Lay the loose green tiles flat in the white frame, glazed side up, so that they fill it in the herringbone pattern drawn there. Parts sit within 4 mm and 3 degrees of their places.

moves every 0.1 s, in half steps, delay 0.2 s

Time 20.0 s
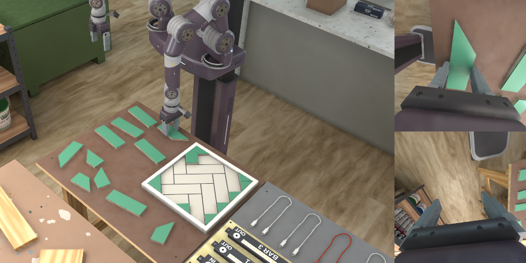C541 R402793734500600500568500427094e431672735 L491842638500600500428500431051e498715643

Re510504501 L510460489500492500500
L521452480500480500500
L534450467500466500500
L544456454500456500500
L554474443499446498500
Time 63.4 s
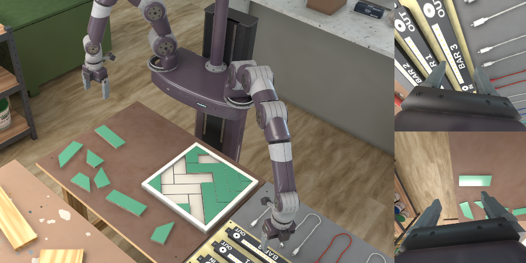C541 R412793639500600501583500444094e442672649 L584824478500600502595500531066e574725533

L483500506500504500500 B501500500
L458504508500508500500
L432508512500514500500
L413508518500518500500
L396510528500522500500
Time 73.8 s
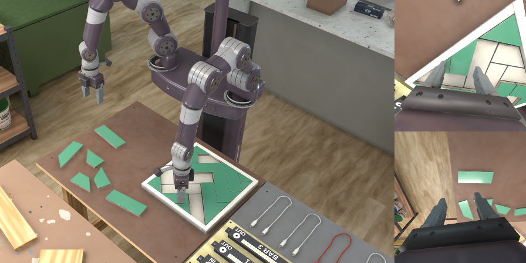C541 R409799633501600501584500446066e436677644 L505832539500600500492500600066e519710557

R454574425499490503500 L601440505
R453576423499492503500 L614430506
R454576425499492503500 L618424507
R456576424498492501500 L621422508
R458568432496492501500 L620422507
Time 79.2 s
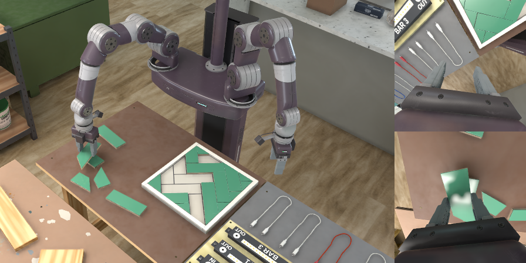C541 R411829586499600501594501467051e430709608 L589794543500600500492500600066e573676576

R618498444499488498500
R620498443499486498500
R620498443499486498500
R618500444499488498500
R618498444499488498500
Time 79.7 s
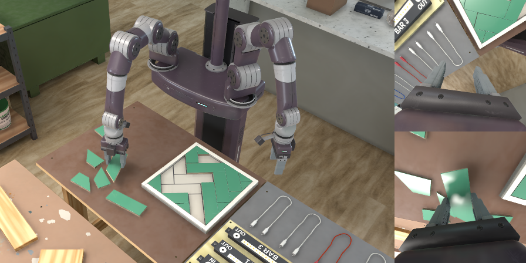C541 R442829571499600501598501479051e450707596 L589794543500600500492500600066e573676576

R618498444497486497500
R618498444497486497500
R616498445499488498500
R619498446499488498500
R620500443499486496500
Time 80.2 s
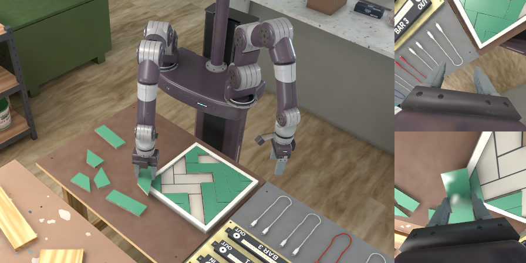C541 R472829556499600501599501490051e473709588 L589794543500600500492500600066e573676576

R618500444499486496500
R618500444499488498500
R615504447497488499500
R604512453497488499500
R590520460497490497500
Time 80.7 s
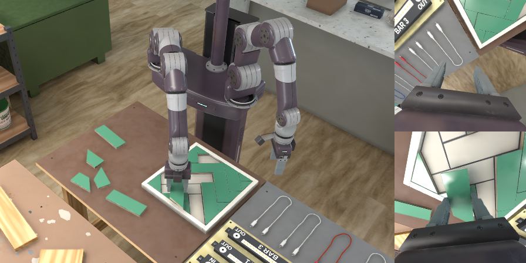C541 R503829541499600502600501501051e493718585 L589794543500600500492500600066e573676576

R564520470499492496500
R541516482
R520508491
R508502497
hold
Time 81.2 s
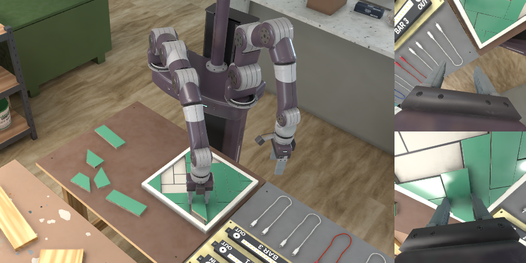C541 R520834532501600501600499508051e503733584 L589794543500600500492500600066e573676576

hold
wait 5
R499496504
hold
hold
hold
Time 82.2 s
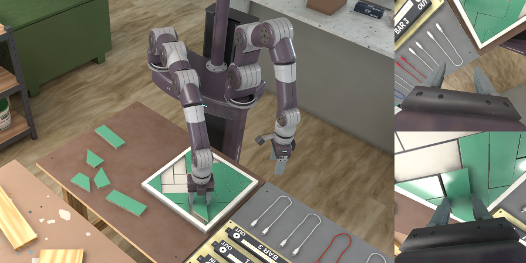C541 R521834532501600501600499508051e504734584 L589794543500600500492500600066e573676576

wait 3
R497498503
R494500500
R489502499
R489502499
R491502499498500501500
R494504500
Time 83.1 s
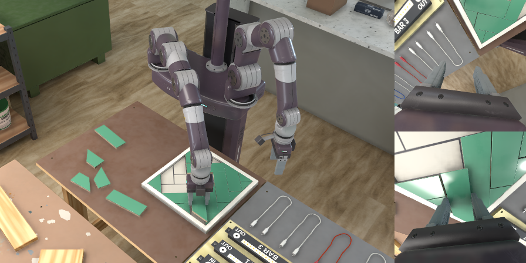C541 R520835531501600501600499508051e503735583 L589794543500600500492500600066e573676576

R498506501
R499506503
R501506502
R501504502
R500500500
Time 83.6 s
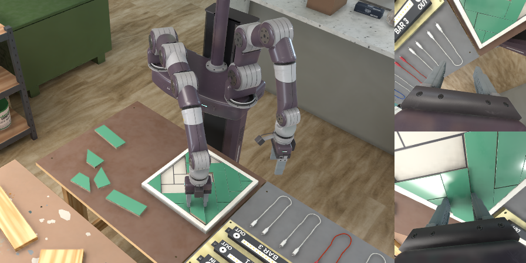C541 R519837531501600500600499508051e503737583 L589794543500600500492500600066e573676576

hold
hold
R501498502
hold
R499498503
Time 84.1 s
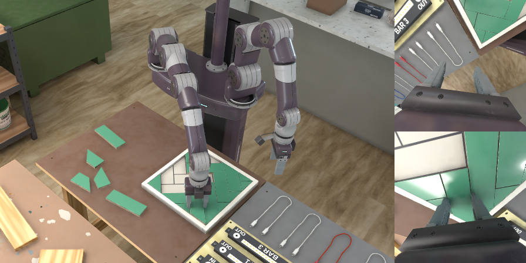C541 R519838530501600500600499508051e503738583 L589794543500600500492500600066e573676576

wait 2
R499498503500500500510
R501498502500500500504
hold
R499498504
hold
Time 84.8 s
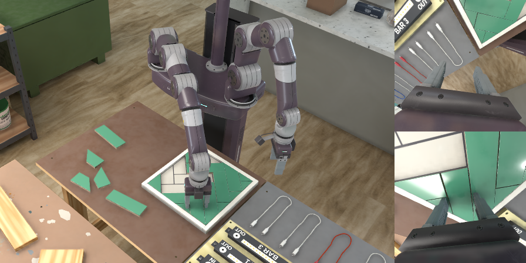C541 R519838530501600500600499508056e503738583 L589794543500600500492500600066e573676576

hold
hold
R501486502
R497474503500498500511
R482466504500492500500
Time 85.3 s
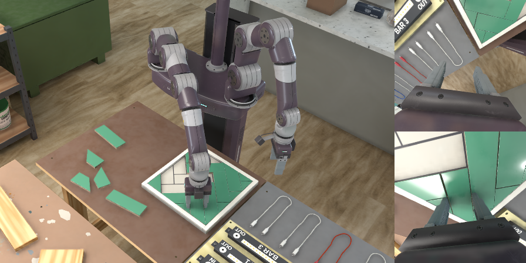C541 R519838530500600500600499508055e503738583 L589794543500600500492500600066e573676576

R463468504500486500500
R440478503500476500500
R418492506501464502500
R397498507501456502500
R384498507501452502500
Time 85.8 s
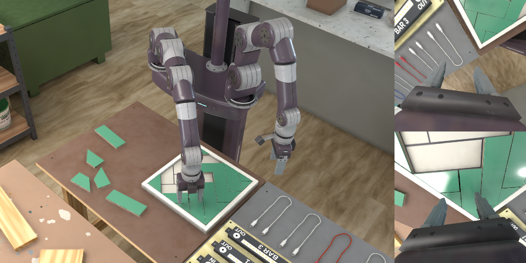C541 R509831531501600500598499522066e498730583 L589794543500600500492500600066e573676576

R380498506500448500500
R378498507500448500500
R378498507499448503500
R380500506499448503500
R391508507499454503500
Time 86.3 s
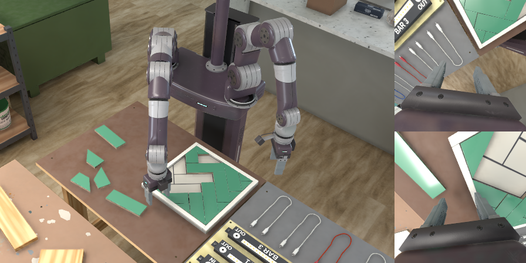C541 R479831532501600501578498562066e481726581 L589794543500600500492500600066e573676576

R409516505501462502500
R434518505501472502500
R459514503499482503500
R480506502499490503500
R492502503
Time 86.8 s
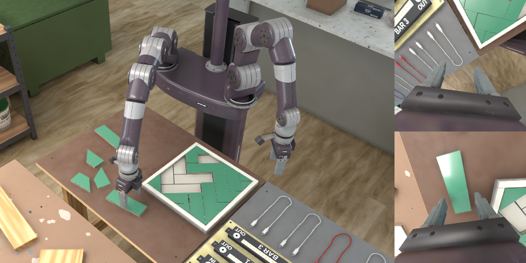C541 R456835533501600501552499586066e466729582 L589794543500600500492500600066e573676576

hold
hold
hold
R497508505
R496520508
R496526508
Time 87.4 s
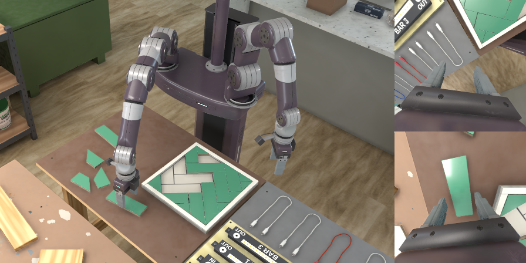C541 R454836533500600501549499587066e464731582 L589794543500600500492500600066e573676576

R497524505
R499516503
R499510503
R499504503
hold
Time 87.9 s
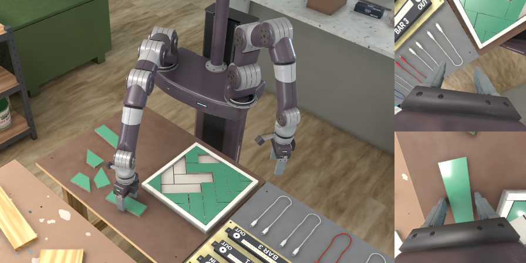C541 R453842534500600501549499587066e464736582 L589794543500600500492500600066e573676576

hold
R501498502500500500481
hold
hold
hold
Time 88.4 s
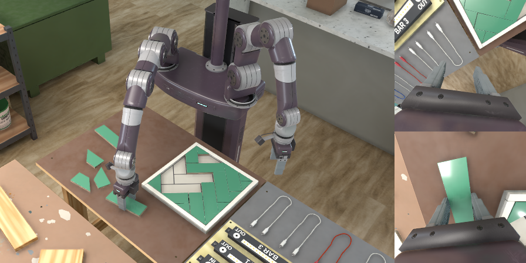C541 R453842534500600501549499587051e464736582 L589794543500600500492500600066e573676576

R499498504500500500494
hold
R499498503
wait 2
R501486502
R503474503
R515458508500494500500
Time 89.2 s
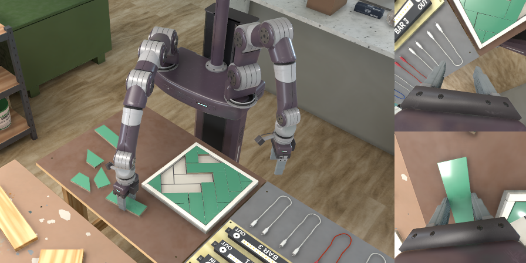C541 R453842534500600501549499587051e464736582 L589794543500600500492500600066e573676576

R533450516500488500500
R559448525500480500500
R583456534500472500500
R604472539502466499500
R614488544501462497500
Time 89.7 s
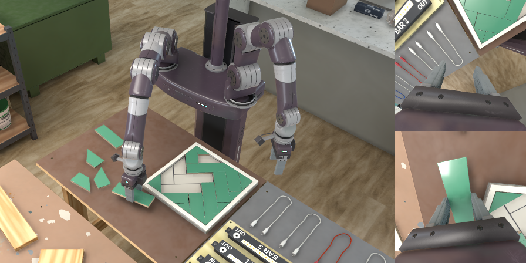C541 R462831537499600500540500592051e468724583 L589794543500600500492500600066e573676576

R619498547501460497500e575472503 Le500502500
R618504545500460500500
R609514542500464500500
R592522537501470497500
R566520529501478497500
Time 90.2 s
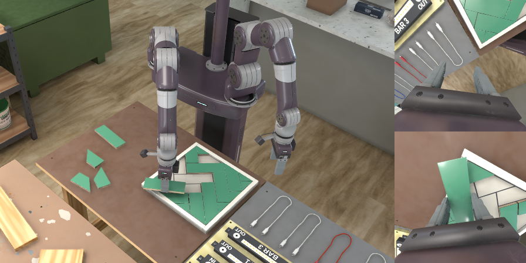C541 R492830548499600501506499600051e486714585 L589794543500600500492500600066e573676576

R540516518499486498500
R520508510499492498500
hold
R503498503
hold
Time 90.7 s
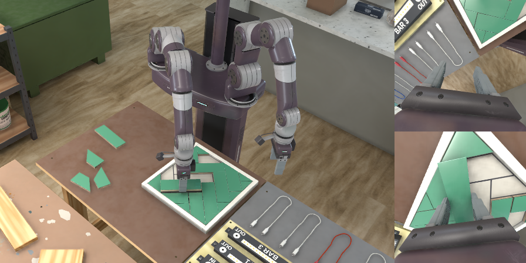C541 R505834553500600501491499600051e497717586 L589794543500600500492500600066e573676576

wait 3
R499498503
R499502504
R502504506
R502506506
R499508504
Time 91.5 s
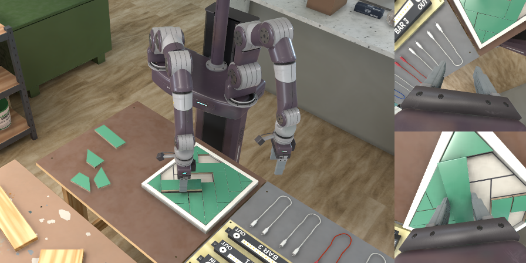C541 R505835553500600501491499600051e497717586 L589794543500600500492500600066e573676576

R499508503
R498506501
R499502498
R499498498
R499498498
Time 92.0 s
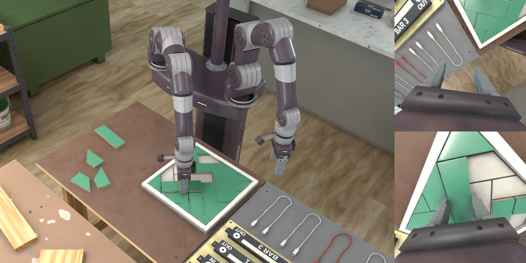C541 R505837553500600501491499600051e497719586 L589794543500600500492500600066e573676576

hold
hold
hold
R499498504500500500510
R499498504500500500504
hold
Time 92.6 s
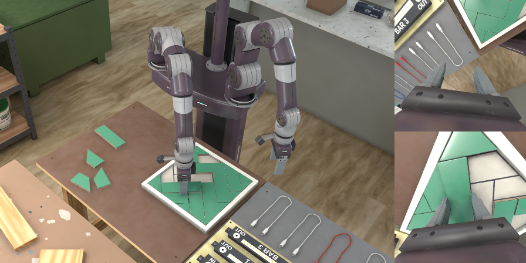C541 R505838552500600501491499600051e497720586 L589794543500600500492500600066e573676576

hold
hold
hold
hold
hold
hold
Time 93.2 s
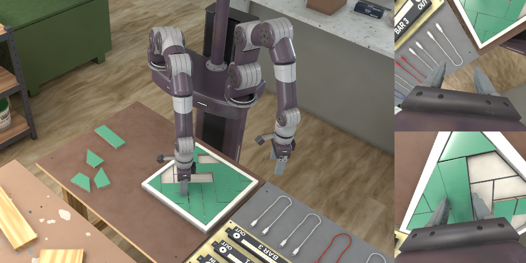C541 R505838553500600501491499600055e497720586 L589794543500600500492500600066e573676576

R501484502
R501468502500500500511
R500452500
R499444503
R499448503
R499462503
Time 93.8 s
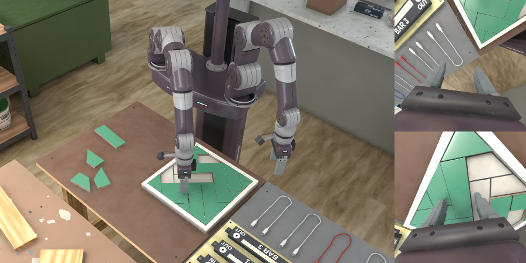C541 R505832553500600501491499600066e497715587 L589794543500600500492500600066e573676576

R501480502
R501492502
R499498503
hold
hold
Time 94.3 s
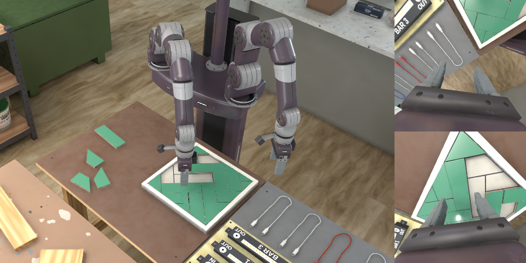C541 R505824553500600501491499600066e496708589 L589794543500600500492500600066e573676576

hold
B496499505
B485496519
B472493536
B465490546
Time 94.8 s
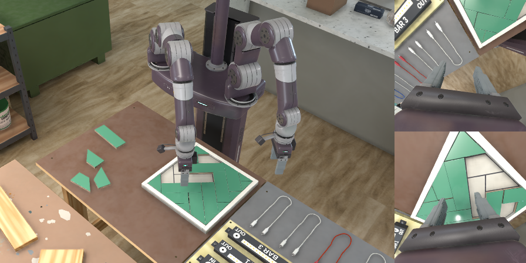C541 R506824553500600502490498600066e497708589 L590794544500600500491500600066e574676576

B467491544
B478494529
hold
hold
hold
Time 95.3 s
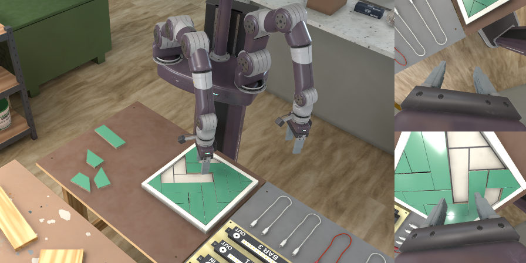C541 R524823568499600500477500597066e509708600 L608793571499600499478501598066e587676598

hold
hold
hold
hold
hold
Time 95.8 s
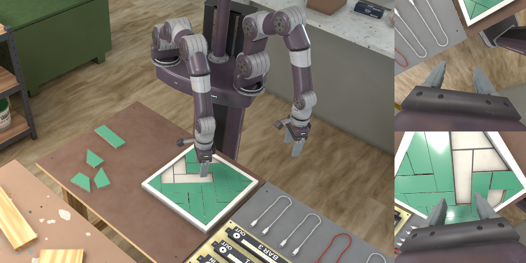C541 R523824565500600501478499597066e509708600 L607794568500600500479500598066e587676598

hold
hold
R481500508500504500500 L511498514
R461502511500510500500 L523498528
R434504516500516500500 L538498544
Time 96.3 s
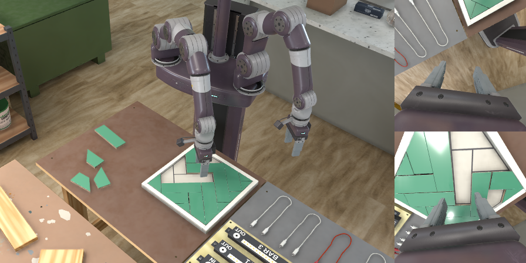C541 R522824565500600501478499598066e509708600 L607794568500600500479500598066e587676598

R410506518498520500500 L550498554
R390510522498524500500 L557498559
R376512525500528500500 L555498557
R367512528500530502500 L543498545
R367512528500532502500 L528498529
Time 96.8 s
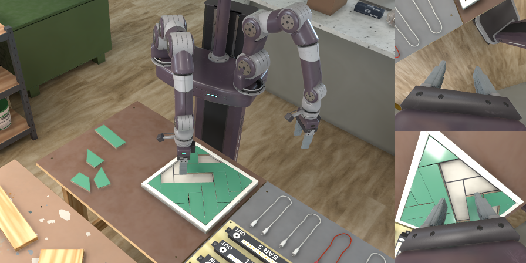C541 R501826570500600501495499600066e497706599 L619794580499600499479501598066e592676603

R367512528500532502500 L513498516
R367512528500530502500 L505498507
R367512528498530502500
R367512528498530502500
R367506528500530502500
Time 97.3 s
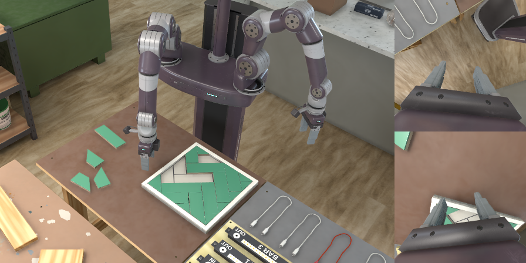C541 R467830577501600501523499597066e473706599 L625794585499600500479500598066e596677606

R367502530500530502500
R367500528500532502500
R371500528500530502500
R381508526500528502500
R398516523500524502500
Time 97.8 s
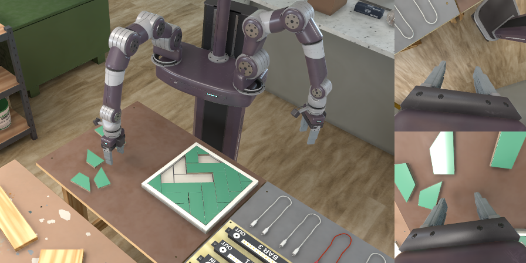C541 R433831584501600501549499587066e448709606 L625794585500600500479500598066e596677606

R428518515500516502500
R455514510500510502500
R476506504
R490502502500502502500
hold
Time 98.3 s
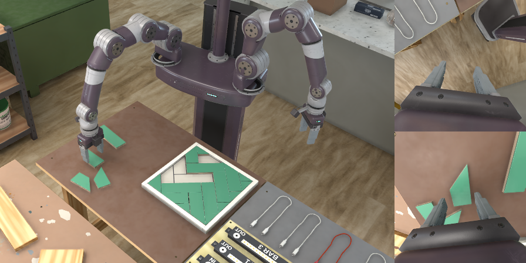C541 R413835588502600501562498578066e434716612 L624794585500600500479500598066e596677606

hold
R500498502
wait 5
R502498502
hold
hold
hold
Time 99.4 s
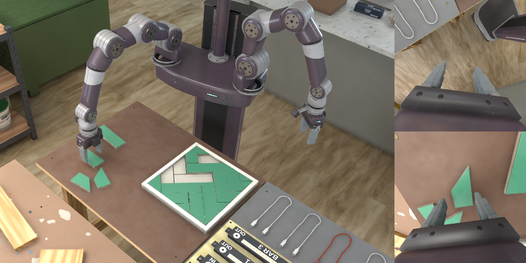C541 R412835588501600501563499578066e434717612 L624794585500600500479500598066e596677606

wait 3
R501510506
R502520510498502500500
R502526510
R501524506
R501518504
